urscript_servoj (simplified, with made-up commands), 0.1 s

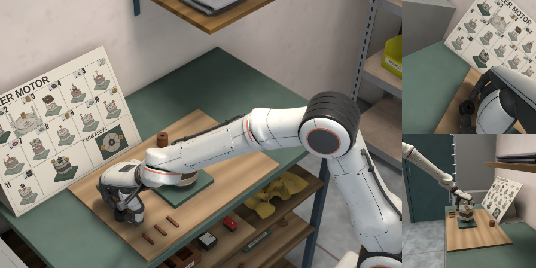R joints -18 23 107 -51 23 56, 690 171 21, 2 0 -100, 100 -8 2, 21, tips 24 36 155, 24 96 157, 9 62 105, -14 57 94, -30 55 84. Torso joints 411. Camera -165 944 1325, 46 -59 -67, -78 -63 2
servoj([-0.3184, 0.3989, 1.8652, -0.8925, 0.4006, 0.9773])
rq_move(215)
set_thumb([0.024, 0.036, 0.155])
set_index([0.024, 0.096, 0.157])
set_middle([0.009, 0.062, 0.105])
set_ring([-0.014, 0.057, 0.094])
set_little([-0.030, 0.055, 0.084])
set_torso([0.411])

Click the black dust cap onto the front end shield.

servoj([-0.3184, 0.3989, 1.8651, -0.8935, 0.4006, 0.9775])
rq_move(225)
set_thumb([0.024, 0.042, 0.155])
set_index([0.024, 0.090, 0.157])
set_ring([-0.014, 0.058, 0.094])
